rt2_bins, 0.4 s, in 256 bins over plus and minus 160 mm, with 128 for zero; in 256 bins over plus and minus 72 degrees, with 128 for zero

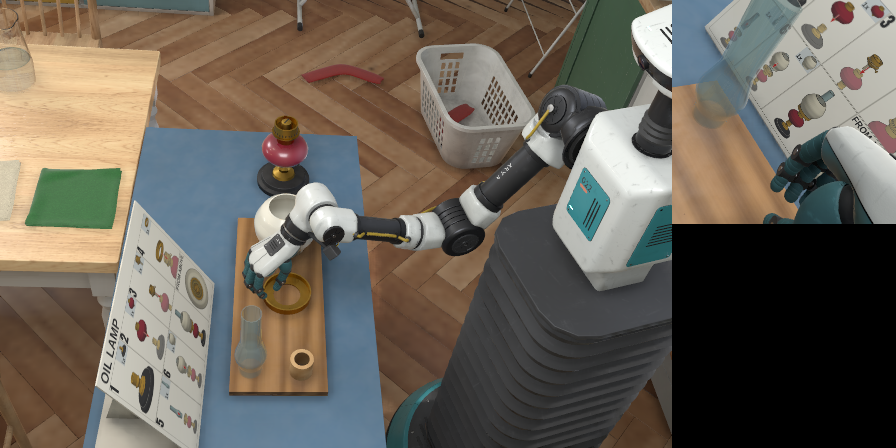R 579 -229 862, 0 0 -100, 98 21 0, 18, tips 15 30 124, 22 64 125, 4 63 125, -12 64 121, -27 65 109. Base. Camera 863 707 2121, -28 -63 -73, -95 31 9

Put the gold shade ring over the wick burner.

0 127 113 121 128 128 134 202 128 128 128 127 127 128 128 129 128 128 128 128 128 128 128 128 128 128
